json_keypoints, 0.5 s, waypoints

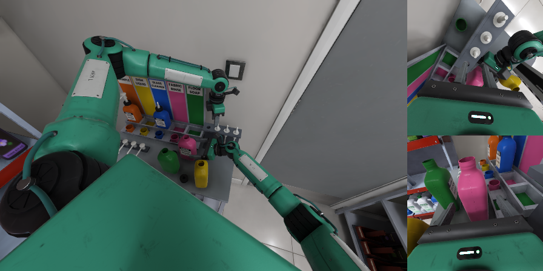R 469 328 102, -27 91 -30, 96 28 0, 100. L 582 276 247, 0 0 -100, -72 -69 0, 36. Base. Camera 121 44 738, 54 35 -76, 55 -84 0
{"right": {"points": [501.3, 218.6, 137.8, 411.5, 311.5, 101.8, 526.6, 345.3, 101.6]}, "left": {"points": [581.6, 276.3, 367.3, 561.9, 257.0, 247.3, 602.1, 295.5, 247.4]}, "base": [0.0, 0.0, 0.000]}

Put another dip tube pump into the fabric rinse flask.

{"right": {"points": [488.2, 264.6, 124.2, 398.3, 357.5, 88.2, 513.4, 391.2, 87.7]}, "left": {"points": [596.3, 265.0, 364.7, 573.5, 250.0, 244.6, 620.4, 280.1, 244.9]}}
